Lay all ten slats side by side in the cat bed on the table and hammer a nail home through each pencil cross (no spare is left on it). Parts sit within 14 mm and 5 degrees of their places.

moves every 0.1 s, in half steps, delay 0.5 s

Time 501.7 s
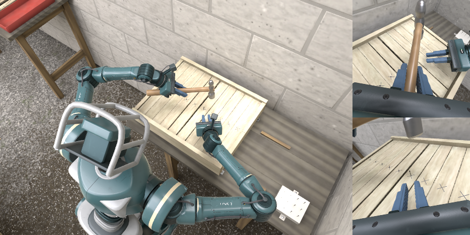C559 R524777416495549587600500505016e563739303 L496766432563578498497500400021e390740447

L516446500499500478500
L536394498500500469500
L543382498499500471500
L490538501501500522500
L428710503501498571500e515526498
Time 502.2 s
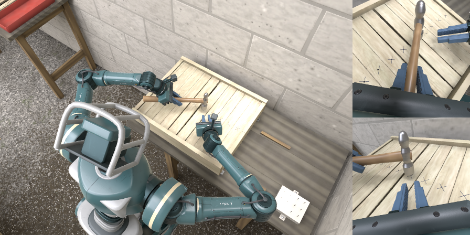C559 R523777416495549587600500505016e563739303 L494770432564577498496500400021e386741447

L441660501499500551500
L494494499499500497500
L516436496501502472500
L515456498500502469500
L512470500500500477500
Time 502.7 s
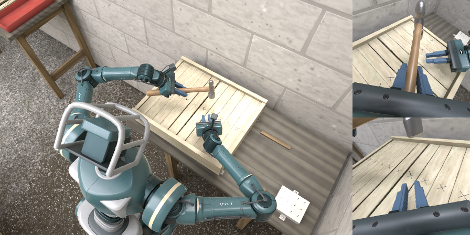C559 R524777416495549587600500505016e563739303 L496766432563577498497500400021e390740447

L519446500499500478500
L538394500499500471500
L543380498499500471500
L488540500501500522500e515490502
L426708502501500571500
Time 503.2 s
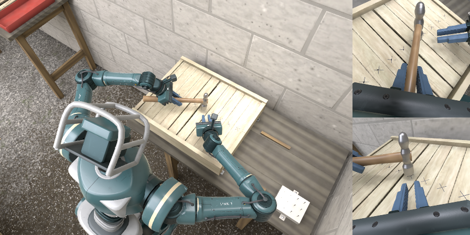C559 R523777416495549587600500505016e563739303 L494770432565576497496500400021e386741447

L440660503501500552500
L496494500500500496500
L518436497501500472500
L515456498499500471500
L512468500500500477500
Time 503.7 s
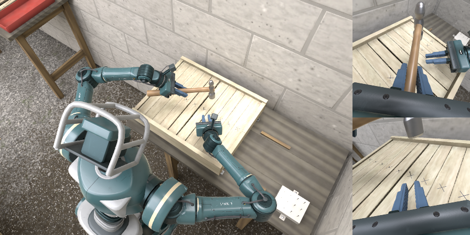C559 R524777416495549587600500505016e563739303 L497766432564577498496500400021e389740447

L517446499500502477500
L536394498500500469500
L542380500499500471500
L490538501501500522500e518490501
L426710502500500573500e513522498
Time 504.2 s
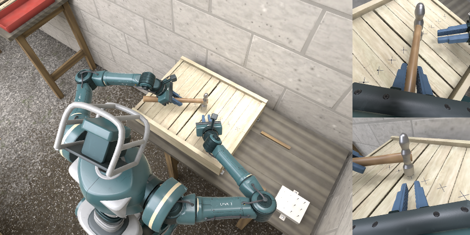C559 R523777416495549587600500505016e563739303 L495771432565576498497500400021e385742447

L438666502499500548500e495528497
L492506498501500491500e483508497
L521434496502500471500
L522442499501502472500
L510456499498502480500
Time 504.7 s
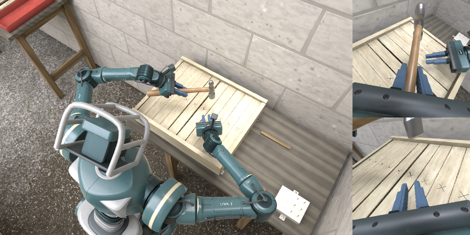C559 R524777416496549587600500505016e563739303 L497766432565576498496500400021e389740447

L500462500499500483500
L497476501
L497490501
hold
hold
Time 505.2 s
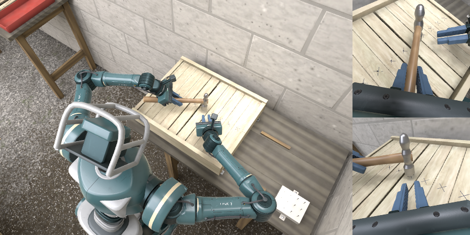C559 R524777416495549587600500505016e563739303 L495770432567574498496500400021e385741447

L533424499501500479500
L552388499499500474500
L499534497501500522500e528488503
L429714501500500573500e520524498
L439660505499500551500e504524498
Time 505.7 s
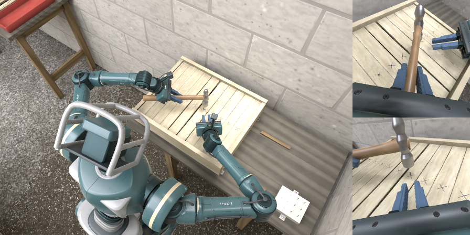C559 R524777416495549587600500505016e563739303 L495766432570571497496500400020e383741447

L494494499500500496500e494496499
L516436496501500472500e485490498
L515456498500500469500e474504496
L512468500498502476500e482510496
L517446499499502478500
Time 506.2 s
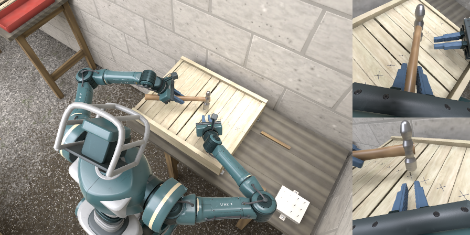C559 R524777416495549587600500505016e563739303 L492780433554584498497499400021e388742447

L536394498499500471500
L543382498499500471500
L490540501502500520500
L428710503501498571500e517520499
L440660503501498552500e508518498
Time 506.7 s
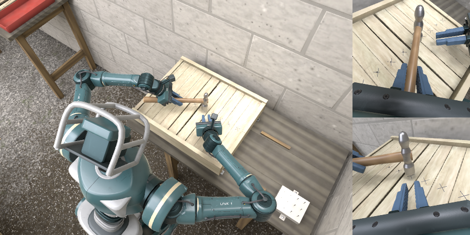C559 R523777416495549587600500505016e563739303 L495769432569572497496500400020e385741447

L493494500501500498500e491498499
L516436496501502472500
L515458498500502469500
L512468500498500476500
L516446500499500478500
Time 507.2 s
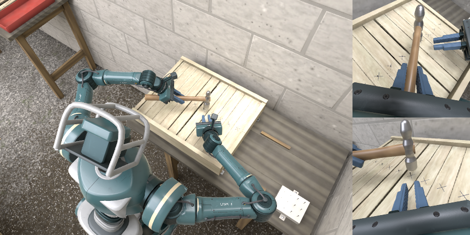C559 R523777416495549587600500505016e563739303 L492780433555584498497500400021e388742447

L536394498499500471500
L545380499499500471500
L491538499501500522500e522490502
L426710502501500571500e515520498
L440658503500500549500
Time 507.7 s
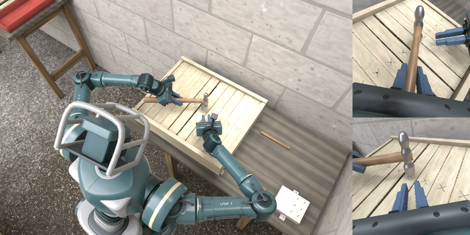C559 R523777416495549587600500505016e563739303 L495769432570572498497500400020e384742447

L491498499499500497500
L516438496499500474500
L515456498499500471500
L512468500500502477500
L518446501502502478500
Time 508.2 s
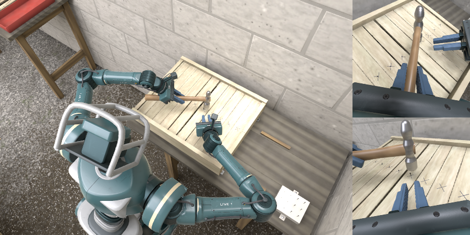C559 R524777416495549587600500505016e563739303 L492780433556583498497500400021e388742447

L539394498500500469500
L543378498499500471500
L488536500501500522500e518490501
L426710502501498571500e513518498
L438664502500498547500e498526496
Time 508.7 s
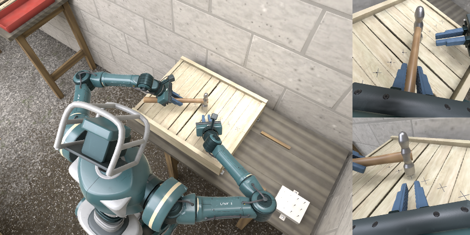C559 R523777416495549587600500505016e563739303 L495769432570571497496500400020e384742447

L490506501499500490500e477512495
L520434498500502469500
L523444497501502472500
L513458498498500480500
L500462500499500486500
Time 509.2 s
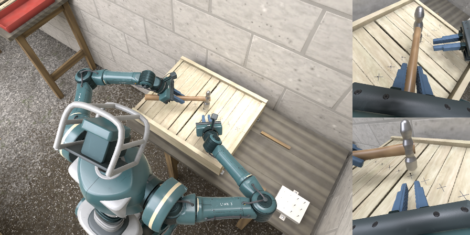C559 R523777416495549587600500505016e563739303 L492780433557582498497500400021e387742447

L496478500501500491500
L497490501
hold
hold
L535422500500500481500
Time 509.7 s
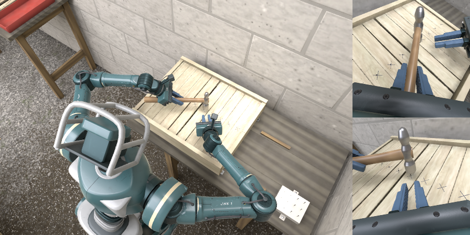C559 R524777416495549587600500505016e563739303 L496768432571570497497500400020e383742447

L555384498498500476500
L500532500501500522500e533484504
L428710503502500574500
L437660504499500551500
L492500498499500497500
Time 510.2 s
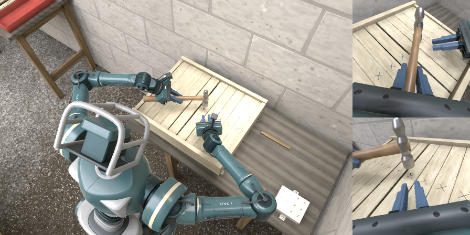C559 R523777416495549587600500505016e563739303 L497762433575566498497500400020e384741447

L516440496499502474500
L515460498499502471500
L512470500498500476500
L517446499499500478500
L539390498502500471500
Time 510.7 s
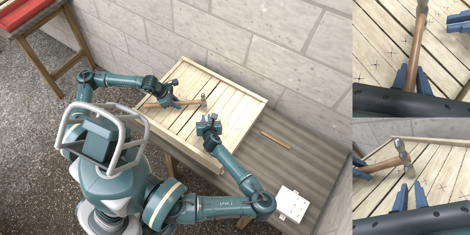C559 R523777416495549587600500505016e563739303 L493777433559581498497500400021e387741447

L548374499501500472500
L490536501501500522500e518490501
L426706502501500571500e513516498
L435662503500500549500e502522497
L491502499499500497500e489506498
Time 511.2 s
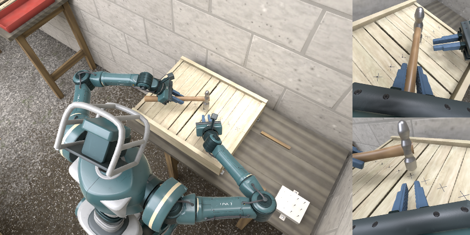C559 R523777416495549587600500505016e563739303 L499761432575566497497500400020e385741447

L515440498499500474500e480500497
L515460498499500471500e474508496
L512470500498502476500e479506496
L519446500500502477500
L539388498500500469500
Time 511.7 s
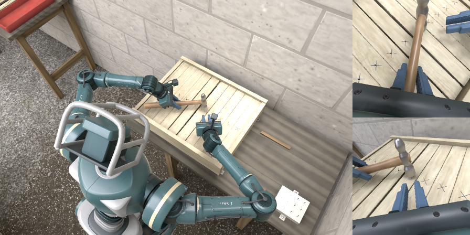C559 R523777416495549587600500505016e563739303 L493777433559580498497500400021e387741447

L546374498501498472500
L490532501501500522500
L426706502501500571500e513520498
L437664504499500551500
L493500500499500497500
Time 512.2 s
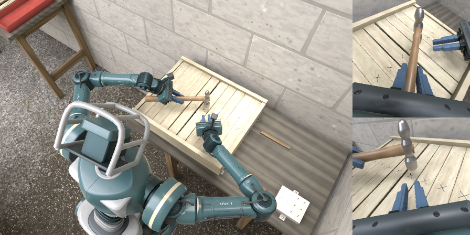C559 R523777416495549587600500505016e563739303 L499761432576565497496500400020e385740447

L514442497499500474500
L515460498499500471500
L512470500498502476500
L519446500500502477500
L539390498502500471500
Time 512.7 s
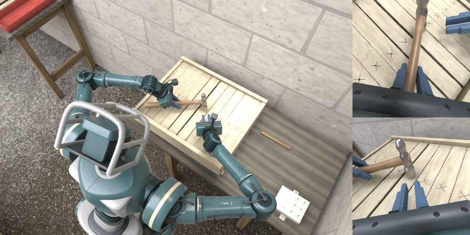C559 R523777416495549587600500505016e563739303 L493776433560580498497500400021e387741447

L546370498501498472500
L491528499501500522500e517486503
L425708504501500571500e505520499
L431670505500500547500e489526495
L484510500499500490500
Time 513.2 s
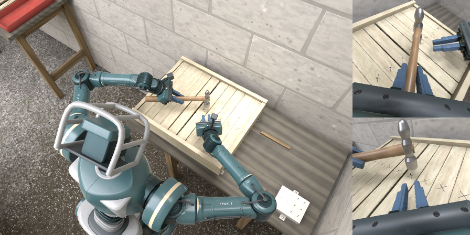C559 R523777416495549587600500505016e563739303 L499762432576565497496500400020e385741447

L514442497500500469500
L520444498499500471500
L512458500498500480500
L501462498499500486500
L497478498501500491500
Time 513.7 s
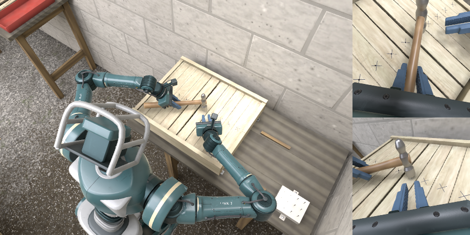C559 R523777416495549587600500505016e563739303 L492777433563578498497500400021e384742447

hold
L499496502
hold
L504484500500500493500
L533418499500500481500
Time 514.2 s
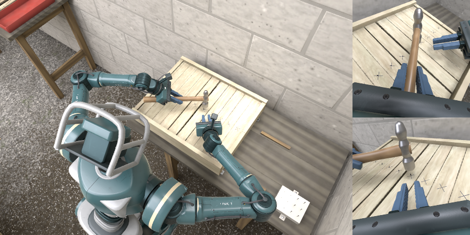C559 R523777416495549587600500505016e563739303 L495767432574567497497500400020e381742446

L551382496499500478500
L498532499502500524500e533486504
L429708501502500574500e522518499
L435666503499500551500
L491508499499500497500
L515444498501500472500
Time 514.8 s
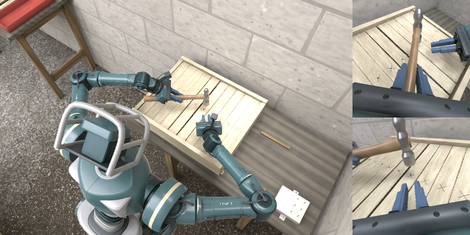C559 R523777416495549587600500505016e563739303 L499757433579562497497500400020e385738447

L513460498499502471500
L510470499498502476500
L517448499499500478500
L542388497502500471500
L549366497501500472500e534464506
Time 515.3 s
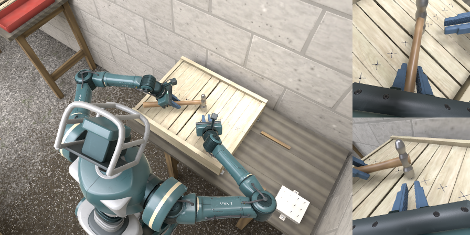C559 R523777416495549587600500505016e563739303 L493775433562578498497500400021e385741447

L493526500502500520500e520486503
L425706504501500571500e513518498
L435664503498500550500e502524497
L489510498499500497500
L514448497501500472500
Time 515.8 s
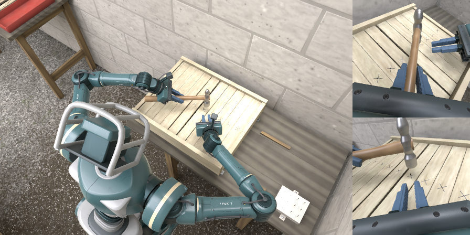C559 R523777416495549587600500505016e563739303 L500757432578562497496500400020e386738447

L513462498500500469500
L512470500498502476500
L519446500499502478500
L540386499499500471500
L549364497499498471500
